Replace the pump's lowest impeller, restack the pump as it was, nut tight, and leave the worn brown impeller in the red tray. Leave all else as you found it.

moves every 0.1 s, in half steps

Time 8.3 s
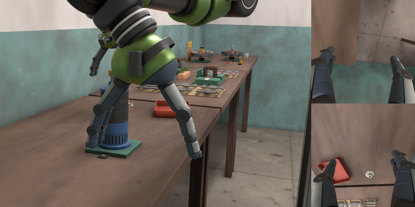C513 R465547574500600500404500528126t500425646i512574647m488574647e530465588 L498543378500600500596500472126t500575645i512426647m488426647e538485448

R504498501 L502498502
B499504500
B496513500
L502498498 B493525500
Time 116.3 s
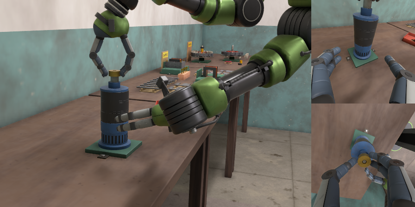C513 R474534495505600501599495512027t500478646i512521647m488522647e565492536 L493561474437534570575500567104t500561645i512440647m488440647e585503457

R504498503500542502500t500505500i500499500m500499500
R504498503500576500500t500506498i500495498m500495498
R502500502500604500500t500518493i500486495m500486495
R502498502500612500500t500528486i500478491m500477491
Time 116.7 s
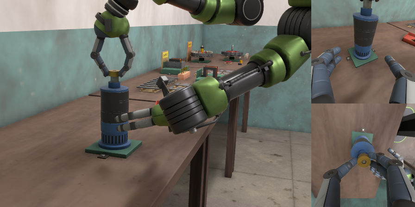C513 R475534495505600499598495481023t500480646i512519647m488520647e563491534 L493561474437534570575500567104t500561645i512440647m488440647e585503457

R502498502500588502500t500530483i500475489m500475489
hold
R502496500t500529485i500475489m500475489
hold
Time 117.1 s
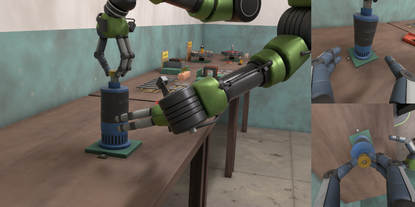C513 R475534495504600497584495446021t500482644i512519646m488520646e561488531 L493561474437534570575500567104t500561645i512440647m488440647e585503457

hold
hold
R502496500500538500500
R502496500500576500500
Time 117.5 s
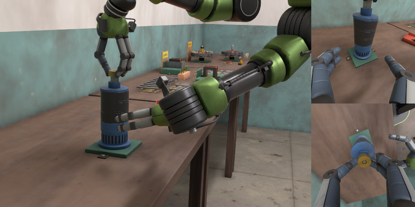C513 R475534495504600497582495443021t500482644i512519646m488520646e560488531 L493561474437534570575500567104t500561645i512440647m488440647e585503457

R502496500500606500500
R502496500502614500500
R502496500502588502500
hold
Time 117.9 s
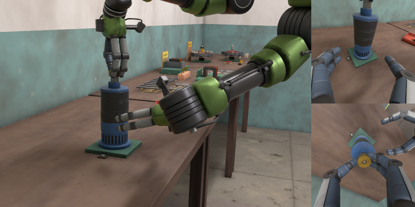C513 R475534495502600495540495409021t500482644i512519646m488520646e554482527 L493561474437534570575500567104t500561645i512440647m488440647e585503457

hold
hold
hold
R500496500500502500500
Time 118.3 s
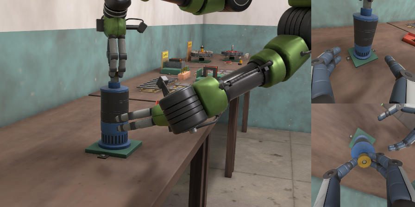C513 R475534495501600496531495405021t500482644i512519646m488520646e553481526 L493561474437534570575500567104t500561645i512440647m488440647e585503457

hold
Rt500522490i500481492m500481493
R500496498500498500500t500508497i500493498m500493498
R500496498500496500500t500499500i500501500m500501500
R500496500500490500500t500498500i500502500m500502500
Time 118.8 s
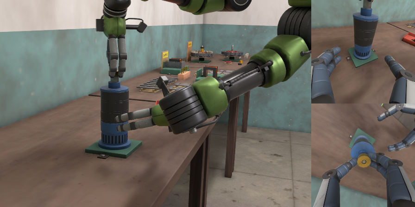C513 R475534495502600496532495405024t500479645i512520647m488521647e553481526 L493561474437534570575500567104t500561645i512440647m488440647e585503457

R500496500500482502500t500498500i500504500m500504500
R500498500500454502500t500497500i500504500m500504500
R502498500500422500500t500495500i500505500
R502498500500398500500i500504500
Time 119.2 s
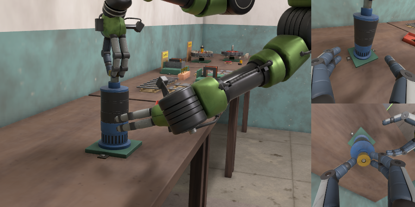C513 R474534495503600496556495417032t500475645i512525647m488525647e555483527 L493561474437534570575500567104t500561645i512440647m488440647e585503457

R504498503500386500500
R502498502500384502500t500499501i500501500m500501500
R502498502500382502500
R502498502500382502500
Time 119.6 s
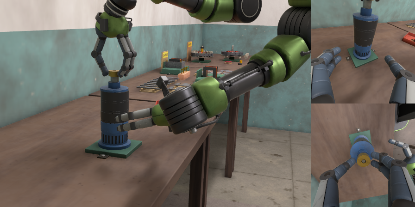C513 R475534495505600498591494458036t500473645i512526647m488526647e561489532 L493561474437534570575500567104t500561645i512440647m488440647e585503457

R502498502500386502500t500504500i500495500m500496500
R502498502499412504500t500506500m500495500
R500496502499444504500i500494500m500495500
Rt500505500i500494500m500495500
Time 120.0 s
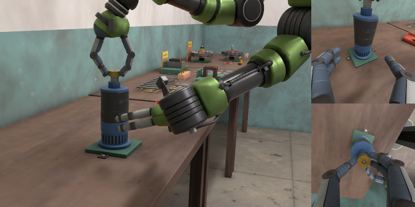C513 R474534495505600500600495509027t500478646i512522647m488522647e565492536 L493561474437534570575500567104t500561645i512440647m488440647e585503457

R502498500t500501500i500494500m500499500
R502500502500500500500t500506498i500495498m500495498
R502500502500512500500t500518493i500486495m500486495
R502500502500544500500t500528486i500479491m500478491
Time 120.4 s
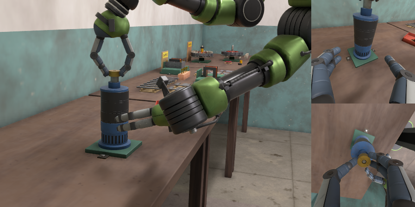C513 R474534495504600500599496512024t500480645i512520647m488521646e565492537 L493561474437534570575500567104t500561645i512440647m488440647e585503457

R504498503500578500500t500522490i500483493m500482493
R504498501500606500500
R504496501500614502500t500523490i500481493m500479493
R504496501502588502500t500526487i500479491m500477491
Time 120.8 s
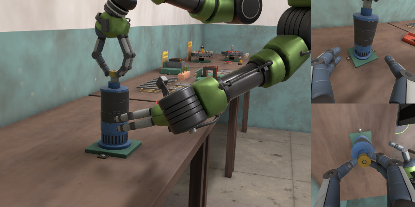C513 R475534495505600498591495459021t500481644i512519646m488520646e562490533 L493561474437534570575500567104t500561645i512440647m488440647e585503457

R502496500502554502500t500529485i500477490m500476490
hold
hold
Rm500475490
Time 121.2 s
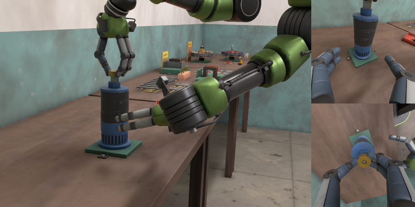C513 R475534495504600498584496446021t500482644i512518646m488520646e561488531 L493561474437534570575500567104t500561645i512440647m488440647e585503457

hold
R502496498500508500500
R502496498500538500500
R502496498500576500500
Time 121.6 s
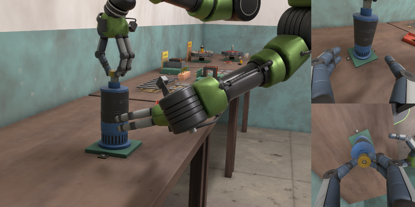C513 R475534495504600497579495438021t500482644i512518646m488520646e560488531 L493561474437534570575500567104t500561645i512440647m488440647e585503457

R502496498500606500500
R502496498500614502500
R502496498500588502500
R500496498500554502500
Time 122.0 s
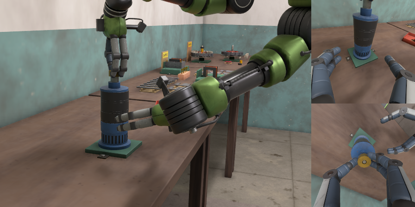C513 R475534495502600496538495408021t500481644i512518646m488521646e555483527 L493561474437534570575500567104t500561645i512440647m488440647e585503457

hold
hold
R494496497500506500500t500528486i500481492m500473489
hold
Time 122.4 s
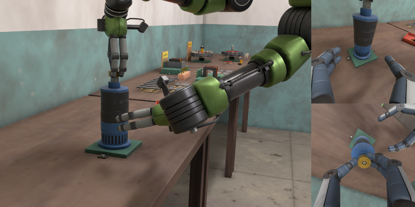C513 R476534495502600496532496405020t500482644i512516645m488521647e554481526 L494561474437534570575500567104t500561645i512440647m488440647e585503457

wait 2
Rt500522490i500486494m500479492
Rt500508497i500495498m500493498
Rt500499500i500501500m500501500
Rt500498500i500502500m500502500
R496494497t500497500i500503500m500503500
